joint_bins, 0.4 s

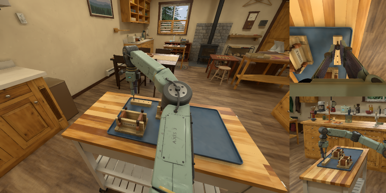R joints 10 110 -87 56 -75 104 -39, 820 215 1013, 0 0 -100, 100 -4 0, 13. Torso joints 620. Base. Camera 244 18 1370, 82 17 -55, 20 -98 0

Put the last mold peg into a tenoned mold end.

137 144 136 114 134 147 110 17 128 128 128 128
